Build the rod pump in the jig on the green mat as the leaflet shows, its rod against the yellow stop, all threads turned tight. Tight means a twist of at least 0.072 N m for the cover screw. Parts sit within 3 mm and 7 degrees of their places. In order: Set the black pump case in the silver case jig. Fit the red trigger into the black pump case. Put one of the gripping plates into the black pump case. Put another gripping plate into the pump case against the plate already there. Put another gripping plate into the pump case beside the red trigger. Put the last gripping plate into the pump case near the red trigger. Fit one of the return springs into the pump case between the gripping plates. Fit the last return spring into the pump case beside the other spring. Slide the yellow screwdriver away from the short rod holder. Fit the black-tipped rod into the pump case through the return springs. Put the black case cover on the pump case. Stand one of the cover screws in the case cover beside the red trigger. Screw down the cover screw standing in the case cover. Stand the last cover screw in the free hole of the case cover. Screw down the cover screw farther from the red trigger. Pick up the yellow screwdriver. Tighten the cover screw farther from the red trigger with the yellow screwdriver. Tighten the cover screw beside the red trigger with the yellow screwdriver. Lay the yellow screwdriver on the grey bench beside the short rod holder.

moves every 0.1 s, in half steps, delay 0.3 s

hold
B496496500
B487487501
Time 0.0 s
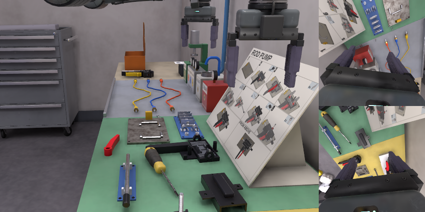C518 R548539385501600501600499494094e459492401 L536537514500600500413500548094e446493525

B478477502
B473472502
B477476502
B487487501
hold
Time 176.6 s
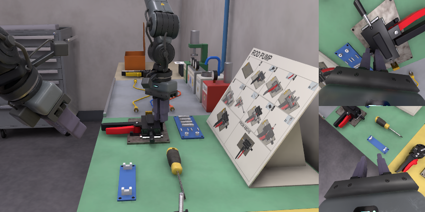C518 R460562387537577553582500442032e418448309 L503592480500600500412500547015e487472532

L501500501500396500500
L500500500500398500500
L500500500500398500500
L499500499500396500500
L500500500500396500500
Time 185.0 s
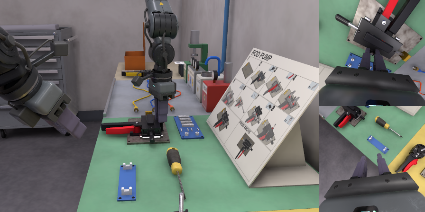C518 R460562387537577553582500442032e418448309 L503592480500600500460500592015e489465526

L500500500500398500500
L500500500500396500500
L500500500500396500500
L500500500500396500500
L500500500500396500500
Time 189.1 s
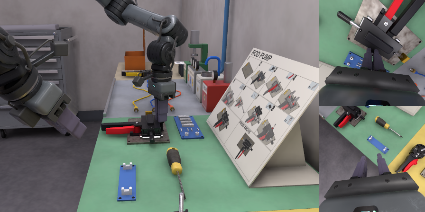C518 R460562387537577553582500442032e418448309 L503592480500600500454500589008e466505540

L500500500500552500500
L500500500500588500500
L500500500500602500500
L500502500500604500500
L500502500500604500500e521472504
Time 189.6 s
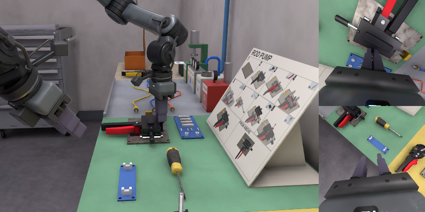C518 R460562387537577553582500442032e418448309 L503592480500600500479500598008e468503541

L500500500500602500500
L500500500500604500500
L500500500500604500500
L499500499500604500500
L499500499500604500500e521470495
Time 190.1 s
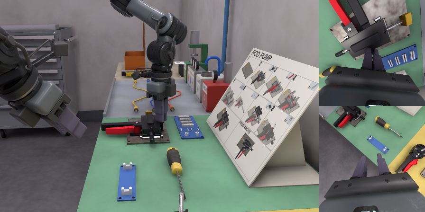C518 R460562387537577553582500442032e418448309 L503592480500600500570500571008e473496541

L499500499500604500500
L499500499500604500500
L499500499500604500500
L499500499500602500500
L499500499500604500500e521466487
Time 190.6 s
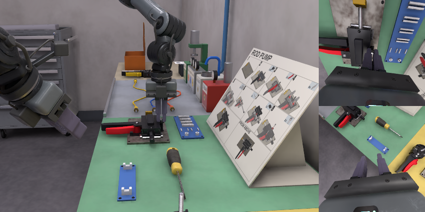C518 R460562387537577553582500442032e418448309 L503592480500600500598500480008e478489540

L499500499500604500500
L499500499500604500500
L499500499500604500500
L499500499500602500500
L499500499500602500500e516464480
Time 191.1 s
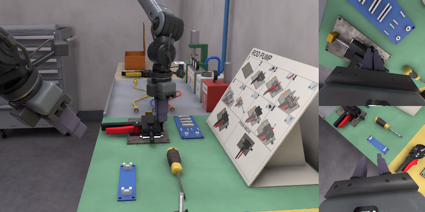C518 R460562387537577553582500442032e418448309 L503592480500600500537500407008e483480537

L499500499500604500500e514470480
L497500500500604500500e507486490
L497500500500604500500e501498499
L497500500500604500500e499504501
L500500500500604500500e499504501
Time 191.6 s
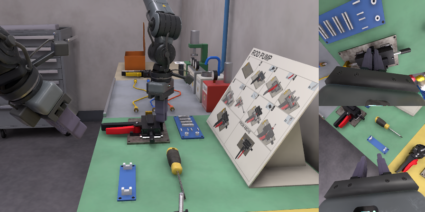C518 R460562387537577553582500442032e418448309 L503592480500600500442500418008e486473533

L500500500500602500500e500500500
L500500500500602500500e500500500
L500500500500604500500e501498499
L500500500500604500500e504494493
L500500500500604500500
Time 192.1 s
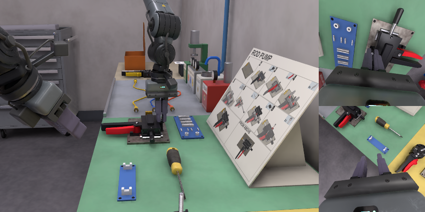C518 R460562387537577553582500442032e418448309 L503592480500600500400500503008e486473533

L500500500500604500500
L500500500500590500500
L500500500500550500500
L500500500500516500500
hold
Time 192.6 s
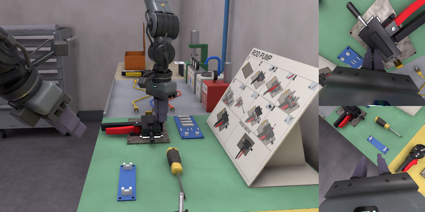C518 R460562387537577553582500442032e418448309 L503592480500600500447500585008e488468529

hold
L500500500500500500510
L500500500500500500507
hold
hold
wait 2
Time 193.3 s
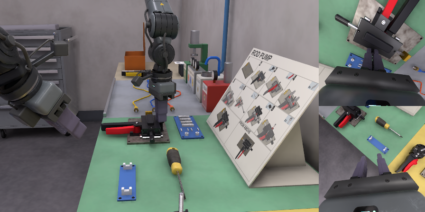C518 R460562387537577553582500442032e418448309 L503592480500600500460500592008e488467528

L500500500500486500500
L500500500500446500500
L500500500500412500500
L500500500500398500500
L500500500500396500500
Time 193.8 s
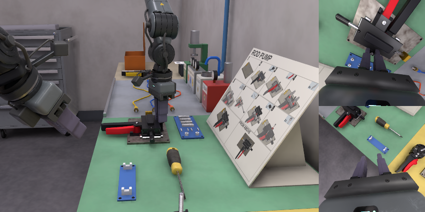C518 R460562387537577553582500442032e418448309 L503592480500600500451500587015e488469530

L500500500500396500500
L500500500500398500500
L500500500500398500500
L500500500500396500500
L500502500500396500500
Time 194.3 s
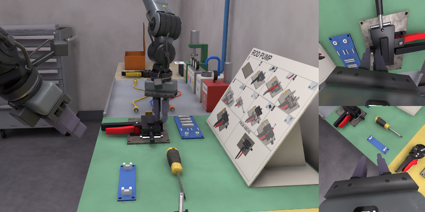C518 R460562387537577553582500442032e418448309 L503592480500600500400500509015e484478536

L500502500500396500500
L500500500500396500500
L500500500500396500500
L500500500500396500500
L500500500500398500500
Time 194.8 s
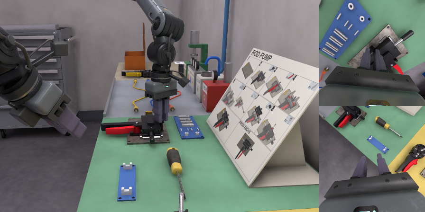C518 R460562387537577553582500442032e418448309 L503592480500600500438500422015e479487540

L501500499500398500500
L501500499501396501500
L500500500501396501500
L499500499500396500500
L499500499500396500500
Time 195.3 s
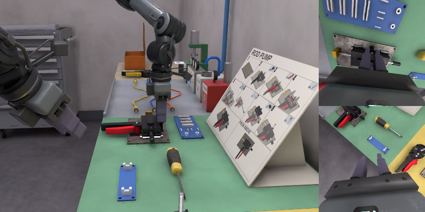C518 R460562387537577553582500442032e418448309 L503592480500600500531500405015e474495541

L500500500500398500500
L500500500501398499500e490512499
L500502500500396500500e499502499
L501500499500396500500e503496500
L500500500500396500500e501500499
